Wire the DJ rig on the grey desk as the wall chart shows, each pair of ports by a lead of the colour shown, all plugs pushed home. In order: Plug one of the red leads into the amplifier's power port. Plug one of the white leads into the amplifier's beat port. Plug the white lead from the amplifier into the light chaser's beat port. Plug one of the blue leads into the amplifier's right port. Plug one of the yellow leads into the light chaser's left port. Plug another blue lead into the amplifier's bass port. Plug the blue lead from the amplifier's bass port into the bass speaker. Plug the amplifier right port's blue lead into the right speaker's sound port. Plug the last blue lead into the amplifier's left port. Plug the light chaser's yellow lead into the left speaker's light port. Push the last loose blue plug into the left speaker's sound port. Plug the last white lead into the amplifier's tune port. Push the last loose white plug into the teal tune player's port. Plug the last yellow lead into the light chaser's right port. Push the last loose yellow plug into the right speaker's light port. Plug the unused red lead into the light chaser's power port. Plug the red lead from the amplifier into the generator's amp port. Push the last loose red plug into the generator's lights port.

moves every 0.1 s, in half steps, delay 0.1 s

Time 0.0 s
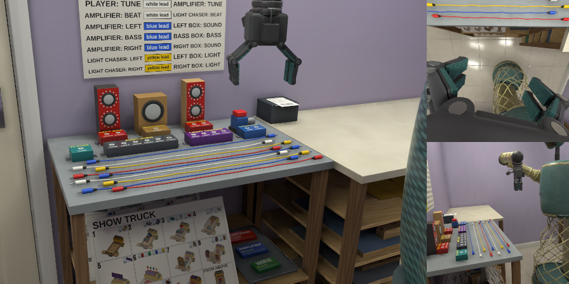C520 R529553493499600499599501515112e640481533

hold
B500500503
B499500511
B498500522
R497500496 B496500533
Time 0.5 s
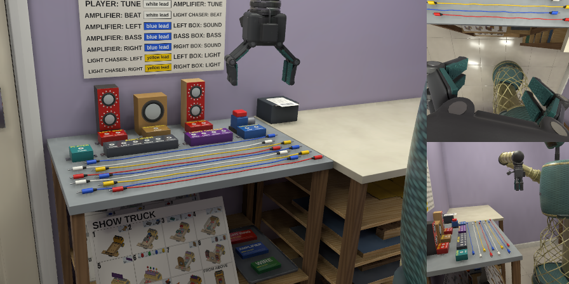C520 R527553490499600499598501518112e639481533

B495500543
B495500552
B494500560
R498500500 B493500567
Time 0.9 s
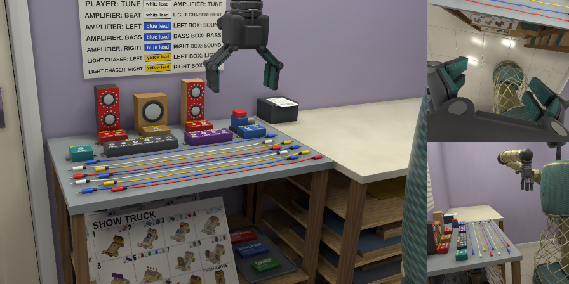C520 R515553474499600499595501531112e622481532

R497500496 B492500573
B492499576
B492499578
B492499579
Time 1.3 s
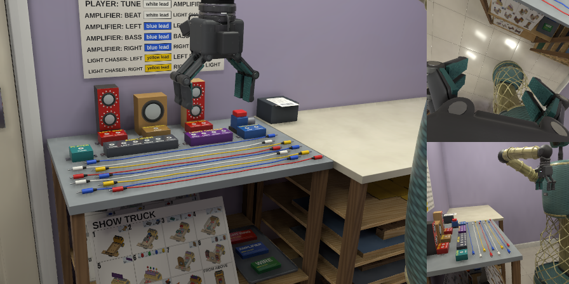C520 R501553444499600499586501551112e593481525

B492499578
B492499575
B492500570
B493500565
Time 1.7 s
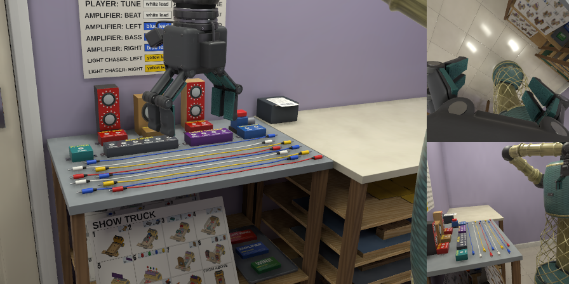C520 R495553411500600499571501570112e565481511

B494500558
R500500502 B495500550
B496500541
B496500530
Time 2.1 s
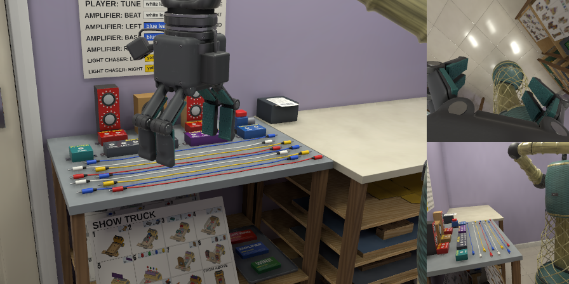C520 R495553387500600499559501581112e546481496

B498500519
R500498502 B499500508
R499500504
hold
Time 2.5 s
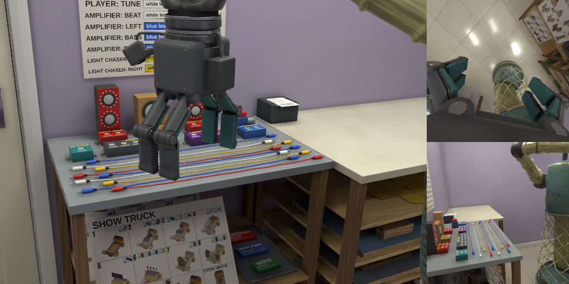C520 R495553380500600499555501584112e540481490

hold
hold
hold
R500506500e500506500
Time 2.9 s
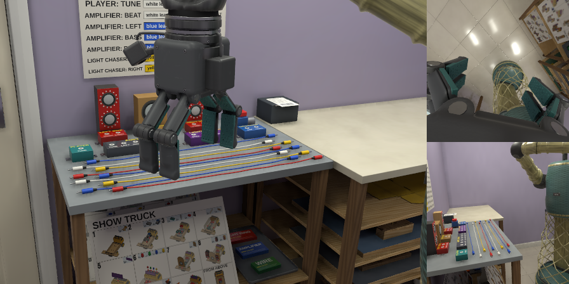C520 R495553381500600499555501584112e541481491

R500516500e500518500
R500530500e500530500
R500542500e500538500
R500550500e498546500
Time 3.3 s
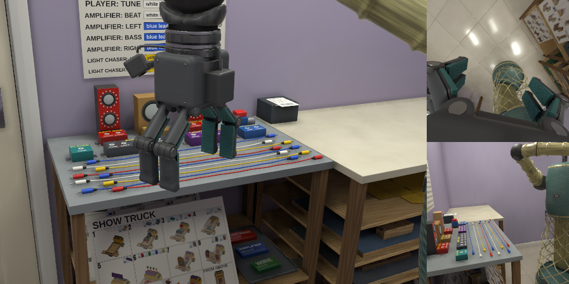C520 R495558381500600499555501584112e540485491

R500548500e498546500
R500544500e500542500
R502544500e500542500
R502542498e500542500
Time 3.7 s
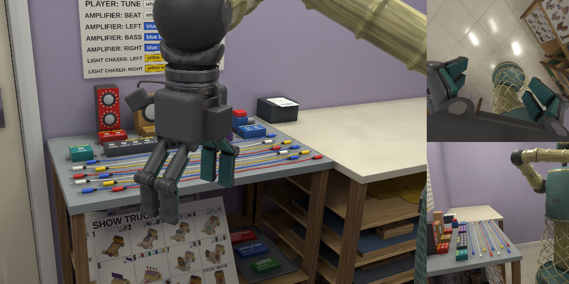C520 R495568381500600499555501584112e540495491

R500540498e500542498
R500540500e500542500
R500542500e500542500
R500542500e500542500
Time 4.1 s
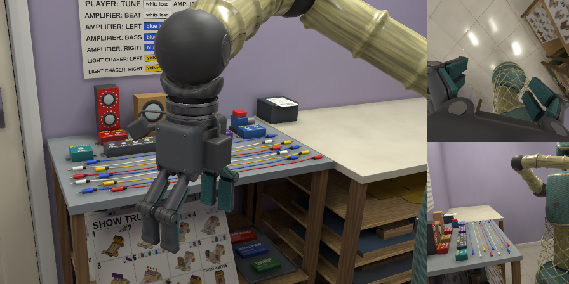C520 R495578381500600499555501584112e540504491

R500540500e500542500
R500540500e500542500
R500538500e500540500
R500532500e502536500
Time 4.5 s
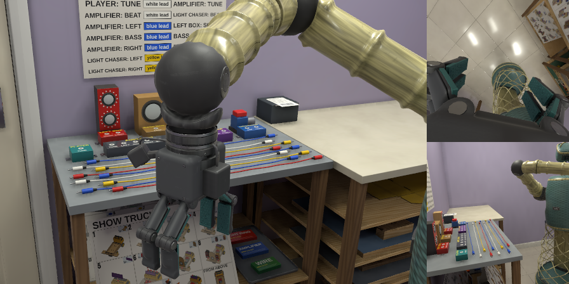C520 R495587381500600499555501584112e540513491

R500520500e504526499
Re502512500
hold
hold
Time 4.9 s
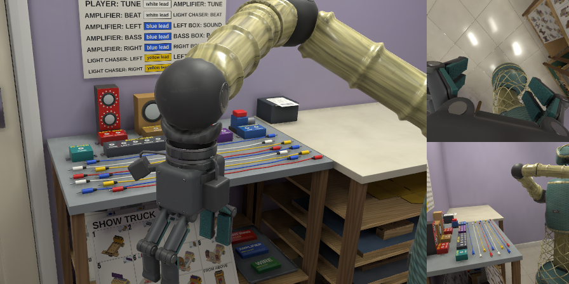C520 R495590381500600499555501584112e541519491

hold
hold
hold
R498502500500502500500
R490504502498506502500
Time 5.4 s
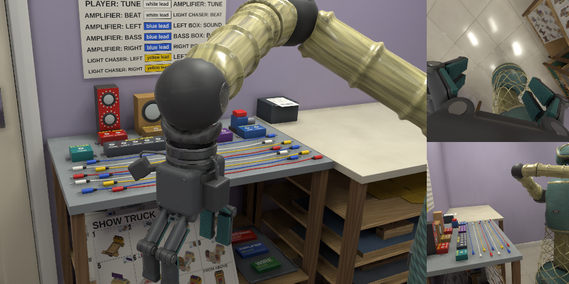C520 R495590381500600499555501583112e541519491

R479506506497512505500
R469510509497516507500
R460514513496522511500e507492505
R450516519494526513500e512488508
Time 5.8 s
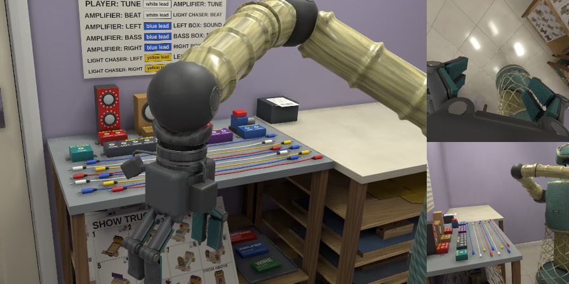C520 R490592382496600497563505577112e541519491

R443514524492530514500e512490512
R432516532489536516500e513492514
R423516538487540518500e513490516
R418516545487542520500e515490516
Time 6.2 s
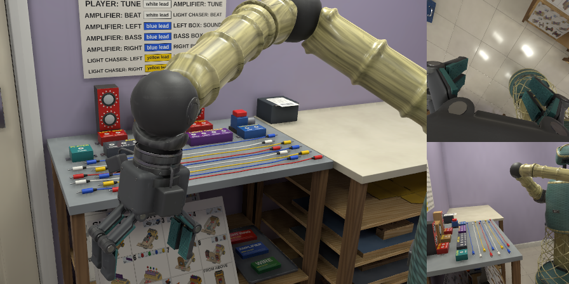C520 R476596388484598493579517559112e543517493

R412514554486544523500e517488517
R407512563482546525500e520486519
R403506572480546526500e520486521
R404504579478546526500e522486521
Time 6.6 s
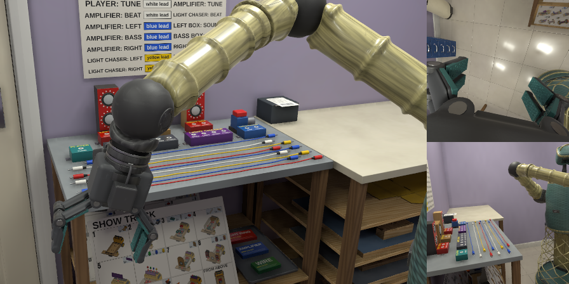C520 R457599400466593490590536526112e546515497

R404500592474546527500e524484522
R408494599472546527500e526484524
R411488605471542529500e526484522
R417484610470540527500e526482522
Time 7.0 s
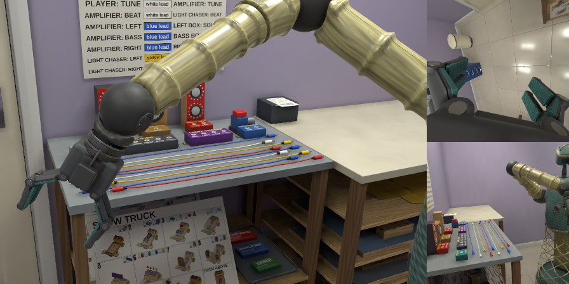C520 R436599420445583488584553487112e550512501

R425480617468538526500e528482524
R433476619468532526500e528482522
R444474623468528524500e530484523
R454472624465526522500e530484523
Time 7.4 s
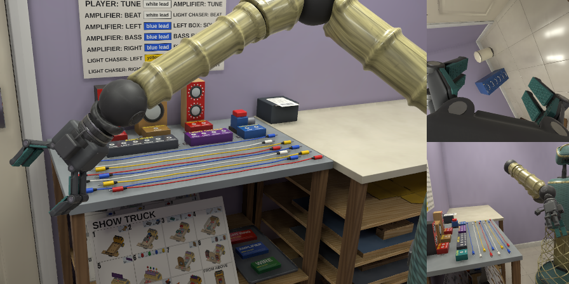C520 R420594445428568486566559453112e556509506

R464472620465522520500e530484521
R473470616466518516500e530484519
R485474612468514512500e528488522
R495476612469512509500e531492525
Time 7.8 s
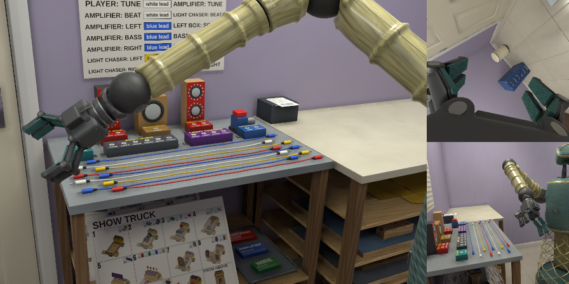C520 R412589470418555482550550429112e562505510

R505478609471510507500e531494527
R511480602470508505500e529496525
R516482591472506501500e526496522
R521486584475504498500e523494518
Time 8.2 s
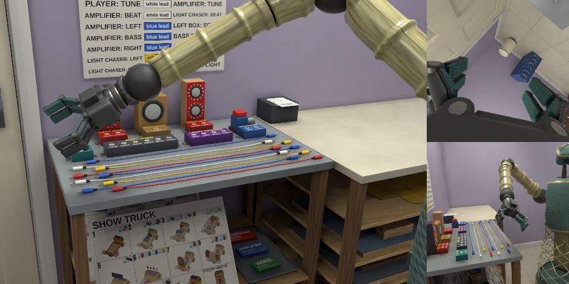C520 R414584493415546476542534416112e568503515

R524488581477504496500e523494518
R529490576479504494500e523494516
R530494566481502493500e520494513
R528494556483502493500e516494509
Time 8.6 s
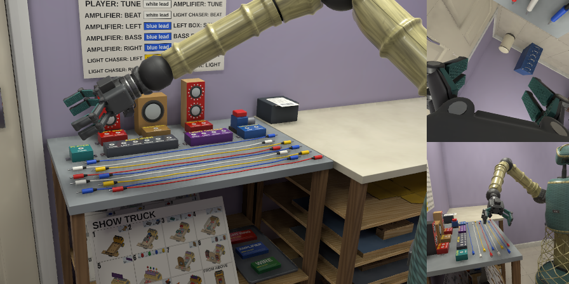C520 R419582510416545470541517411112e574502519

R527496548485502493500e514494508
R526498542487500494500e513496506
R523498537491500493500e511496506
R517498528493502493500e509496505
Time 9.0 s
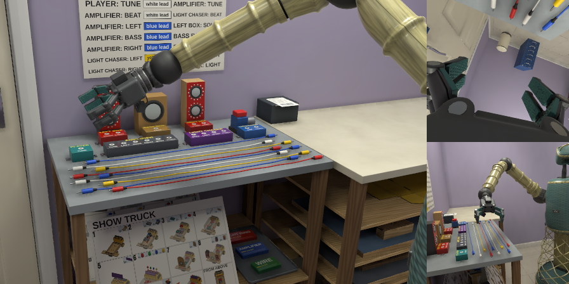C520 R425582521418545465541505409112e577501521

R511498516e504498501
R508500509498500498500
R503500504
R500500502
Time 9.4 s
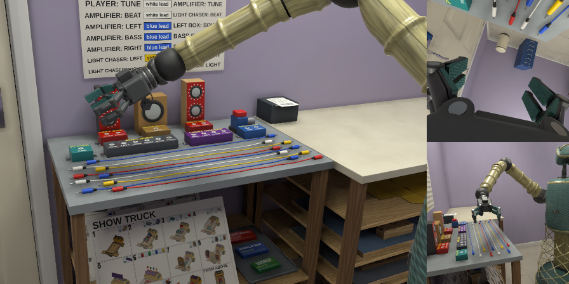C520 R428582525419546464541501409112e579500522

R500500500
R500500498
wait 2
R497516496500500500460
R495536495500500498460
R493556495498500498460
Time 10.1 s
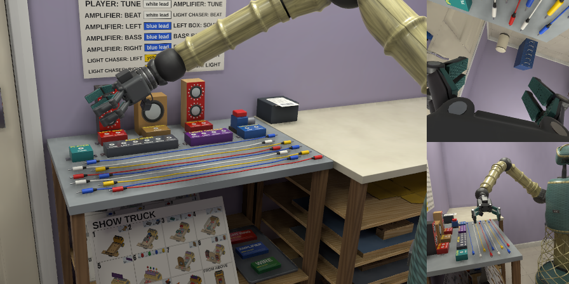C520 R427583524419546464541501409109e578501522

R493566495498500498460
R493570495500500498463
R493566495
R495560495
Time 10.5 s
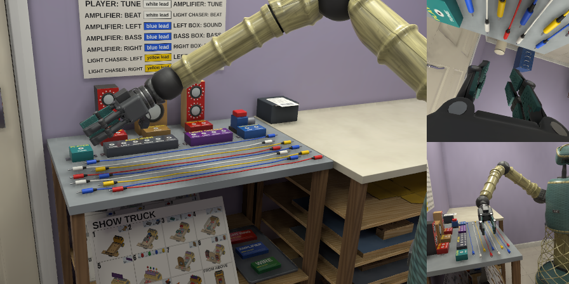C520 R426597523420547464541500409035e574509526

R495552495
R495538495
R497528494
R500516498
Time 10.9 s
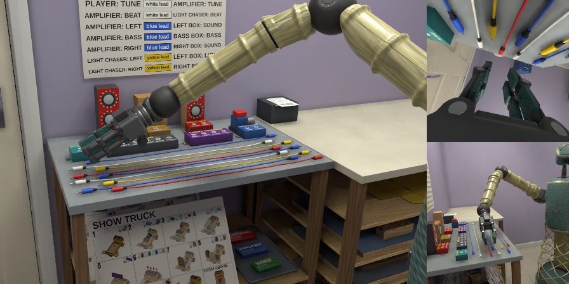C520 R424608522420548464541500409034e572517530

R500506500
hold
hold
hold
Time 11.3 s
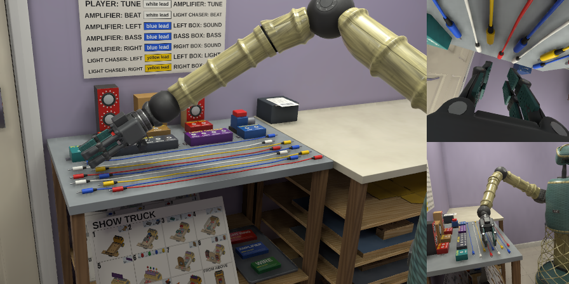C520 R424610522420547464541500409034e571519531

hold
R489512498500500500486
R477524494
R475528494
R481524495498500500500
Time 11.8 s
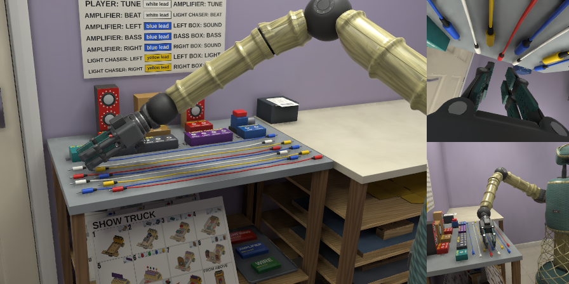C520 R422613522420548464541500409020e569521530

R489516498
R498516498500500500500
R500514498
R500508498
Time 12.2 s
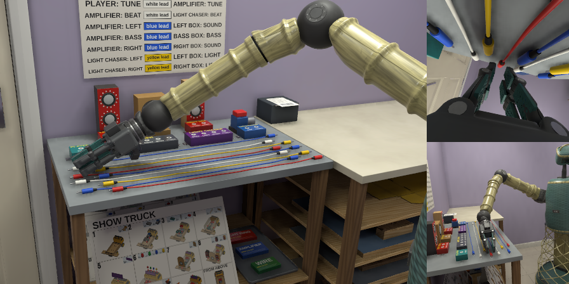C520 R419617521420547463541499409020e566525530

R500506498
R500504500
R500502500
R500500500500500500480
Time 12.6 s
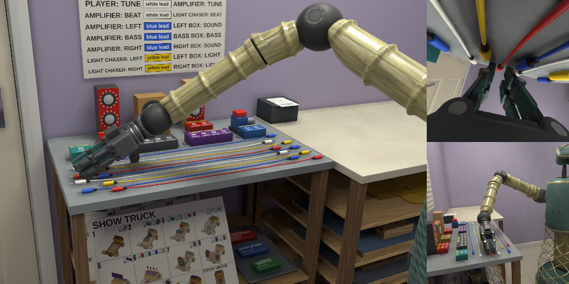C520 R419619521420547463541499409020e566527531

hold
hold
R500500500
hold
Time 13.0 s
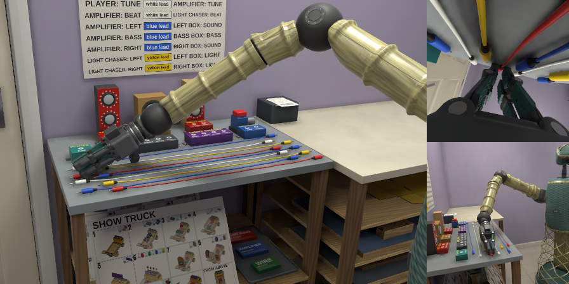C520 R419619521420547463541499409011e566527531

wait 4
R500500498
hold
hold
R504482499
R509464503502498500500
